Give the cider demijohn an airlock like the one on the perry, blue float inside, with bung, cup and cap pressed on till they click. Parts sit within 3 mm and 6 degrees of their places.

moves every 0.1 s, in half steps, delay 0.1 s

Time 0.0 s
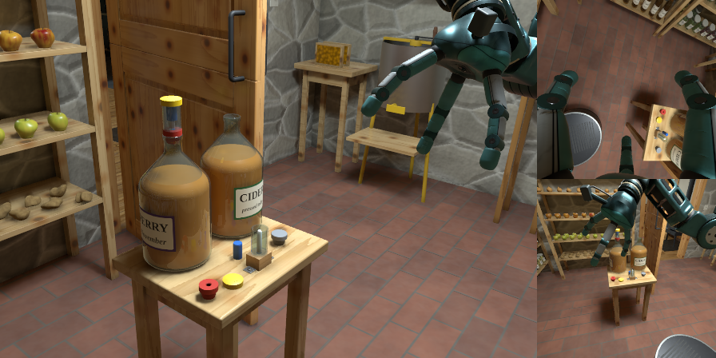C523 R551552398459586471439497579148t500416653i573542653m427542653e611540454

hold
B504500501
B515500504
B530500508
B544501513
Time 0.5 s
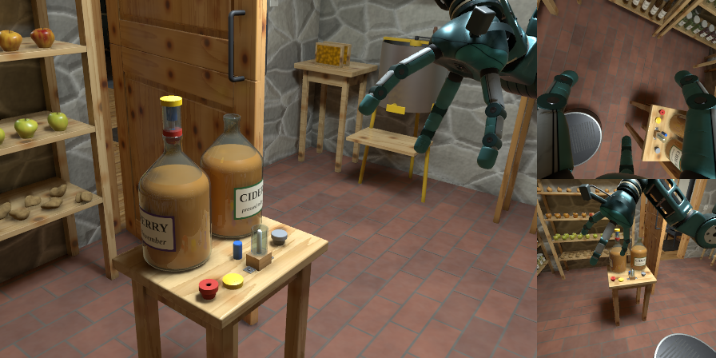C523 R548552398458586471438497579148t500416653i573542653m427542653e606541455

B554501516
B561501517
B563501516
B561501517
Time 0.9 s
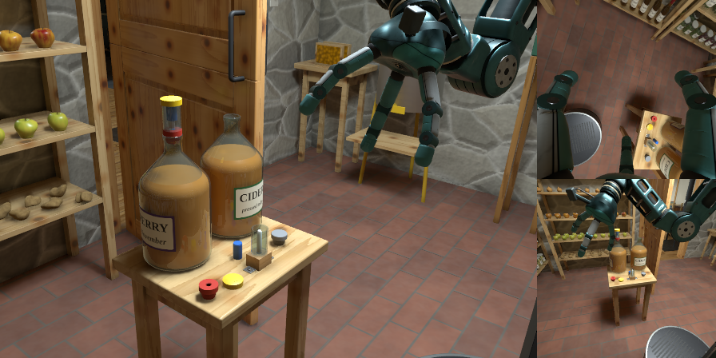C523 R526553399460586469435497576148t500416653i573542653m427542653e584541459

B555501516
B546501513
B534500509
B518500503
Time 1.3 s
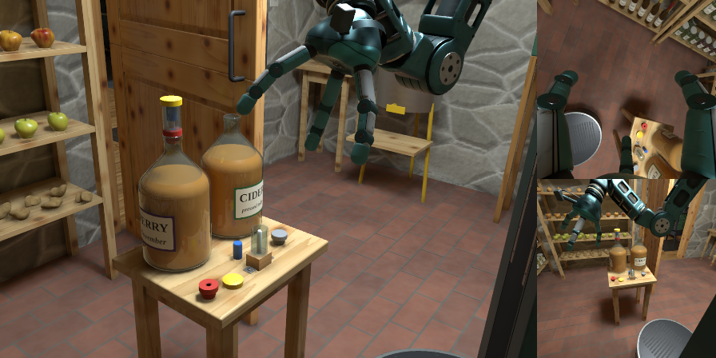C523 R510553398462586467432498573148t500416653i573542653m427542653e565540460

hold
hold
hold
hold
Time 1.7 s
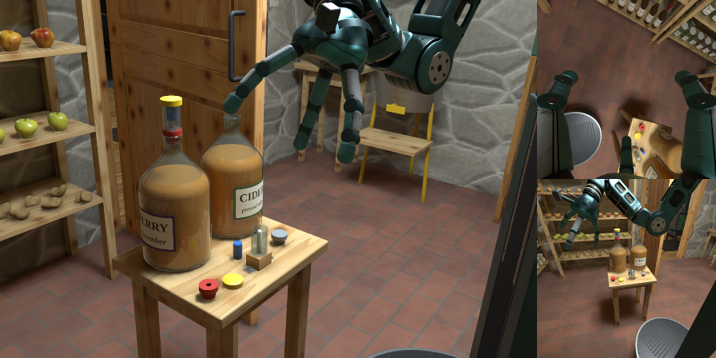C523 R510552398461586467432497573148t500416653i573542653m427542653e564540460

hold
R492504505498502499500
R487514520495514497500t500506500i495497500m505497500
R482524541493526493500t500512500i490494500m510494500
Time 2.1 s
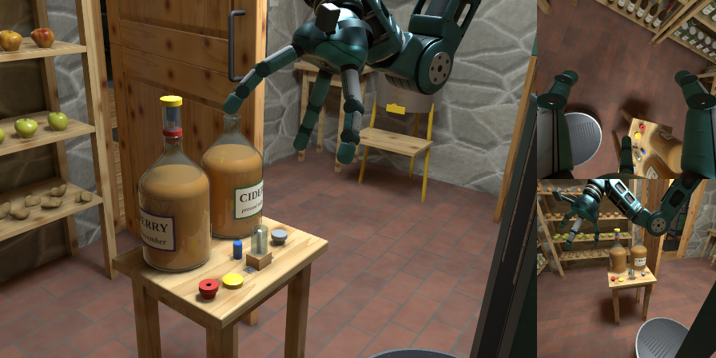C523 R508554400461586467434499575148t500417653i572541653m428541653e565541462

R476530554491534492500t500511500i490494500m510494500
R472532558489536491500t500509500i491495500m509495500
R469534558488538493500t500506500i491495500m509495500
R467534557488536493500t500505500i491495500m509495500
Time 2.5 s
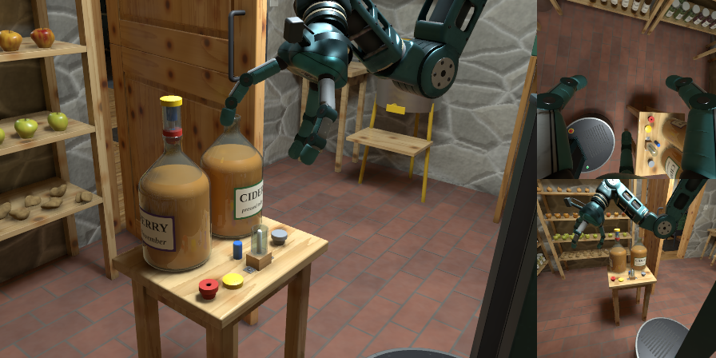C523 R503560411459586471455509589121t500431653i559534653m441534653e569545469

R470534557488536493500t500505500i491495500m509495500
R472534558488538493500t500507500i491495500m509495500
R472536558489538491500t500508500i490495500m509495500
R470536557491536492500t500508500i490494500m510494500
